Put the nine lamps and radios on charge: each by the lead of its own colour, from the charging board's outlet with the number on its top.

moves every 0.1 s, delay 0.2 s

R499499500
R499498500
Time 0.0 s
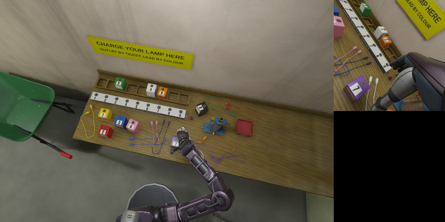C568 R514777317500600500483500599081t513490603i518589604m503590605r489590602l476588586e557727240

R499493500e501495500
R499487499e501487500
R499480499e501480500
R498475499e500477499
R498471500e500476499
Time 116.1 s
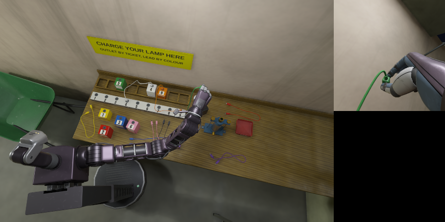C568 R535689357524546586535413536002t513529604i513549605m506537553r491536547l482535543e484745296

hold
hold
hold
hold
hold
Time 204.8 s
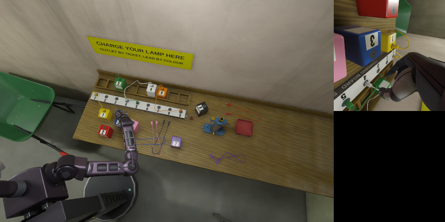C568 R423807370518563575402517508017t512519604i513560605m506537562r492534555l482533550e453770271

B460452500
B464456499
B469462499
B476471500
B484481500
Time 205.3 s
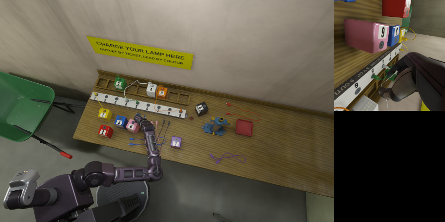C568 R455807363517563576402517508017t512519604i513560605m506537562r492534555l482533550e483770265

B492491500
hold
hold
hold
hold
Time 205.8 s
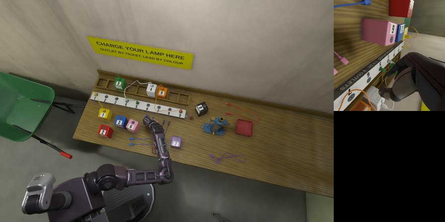C568 R463806362517563576402517508017t512519604i513560605m506537562r492534555l482533550e489770264

hold
hold
hold
hold
R499512500500497500500
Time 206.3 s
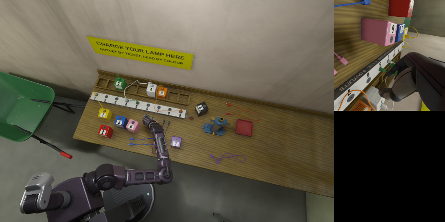C568 R463807362517563576402517508017t512519604i513560605m506537562r492534555l482533550e489770264

R500527500500493500500
R501543500500488500500
R501551500500486499500
R500551499500486499500
R499545499500488499500
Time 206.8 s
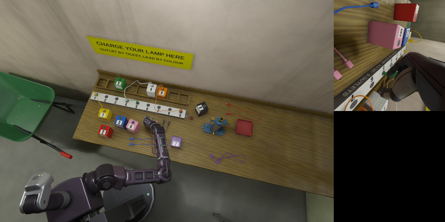C568 R464819362509563577401517497017t512519604i513560605m506537562r492534555l482533550e486775266

R499533499500492500500
R499524500500496500500
R499513499
hold
hold
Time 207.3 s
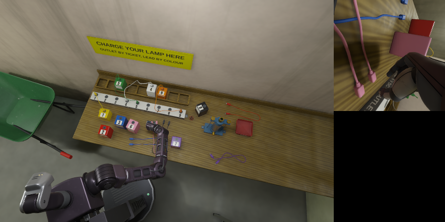C568 R463837362498563578403517483017t512519604i513560605m506537562r492534555l482533550e479783271

hold
hold
R499505501
R499510501
R499514501
R499514501
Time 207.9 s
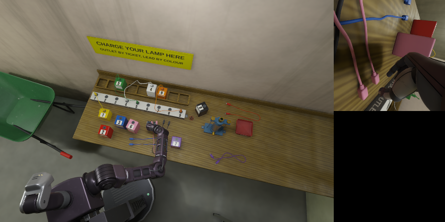C568 R463838362498563578403517483017t512519604i513560605m506537562r492534555l482533550e478783272

R499511501
R499507500
hold
hold
Rt500504500i500496500
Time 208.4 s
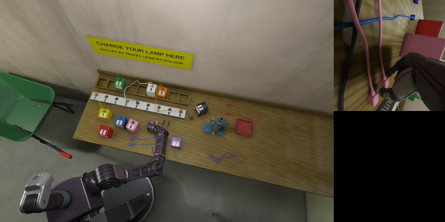C568 R463844362498563578403517483016t512519604i513559605m506537562r492534555l482533550e475785274

hold
Ri500496500
Rt500503500i500495500
Rt500503500
Rt500503500i501495500
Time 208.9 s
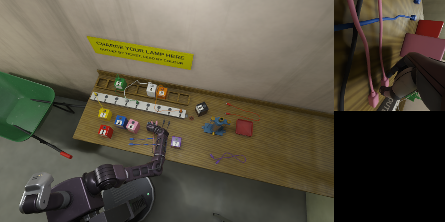C568 R463844362498563578403517483011t512523604i512556605m506537562r492534555l482533550e475785274

Rt500503500i501494500
Rt500503500i501494500
Rt500503500i501494500
Rt500503499i501495498
Rt501511497i502488495m500500498r500500498l500501498
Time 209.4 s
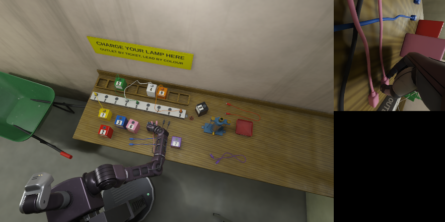C568 R463844362498563578403517483005t513526604i513551606m506537562r492534555l482533550e475785274

Rt502517494i503482492m500500497l501500498
Rt501511496i502490496r500500497
Rt501508497i501493497m500500497l501500498
Rr500500498
Rt501508498m500500497r500500498l500500498
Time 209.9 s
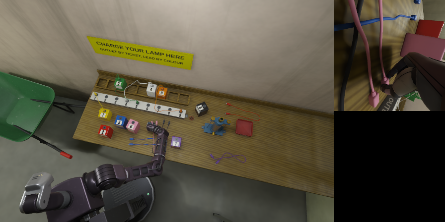C568 R463844362498563578403517483004t512527604i513549605m506537559r492534553l483533548e475785274

Ri501492498r500500498l500500498
hold
R499495500499501500500m500500498r500500498l500500498
R498486501498504500500
R498479502495508500500
R497477503493513500500m500500498r500501498l500501499
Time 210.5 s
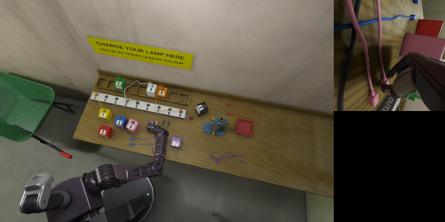C568 R463842362500564577403517485004t512527604i513549605m506537555r492534549l482533545e476785273

R496479504491517500500
R496482505491518501500
R496484506490518502500
R497485506490518503500t502508498m500501499r499501499l500501499
R497485505490519503500
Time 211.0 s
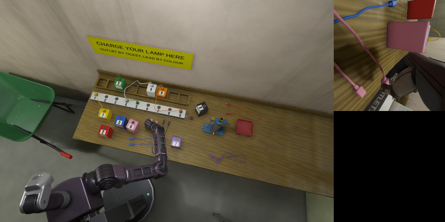C568 R463833364518575564402516509004t512527604i513549605m506537553r492534548l482534544e483777273

R497486505491519504500
R497486505491519504500
R498487506491518505500
R498486506491519505500
R498487506492519506500
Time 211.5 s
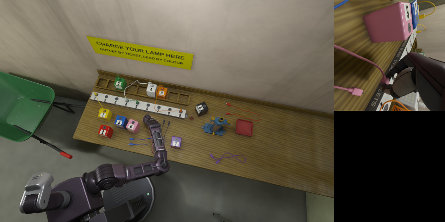C568 R462826366530585544408514537004t513527604i513549605m506538552r491535547l482535543e485774277

R498487506492519506500
R498488506492518507500
R498489506493518507500
R498490507493518507500
R498490507494518508500
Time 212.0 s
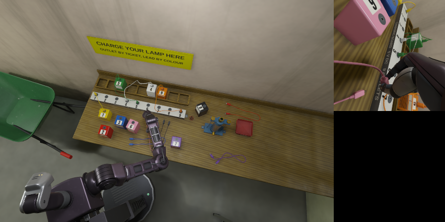C568 R462821368531593521422512562004t513527604i513549605m506538552r491535547l482535543e483774282

R498490508494518508500
R498492508495518509500
R498493508495518509500
R499494509495518509500
R499494510496518509500
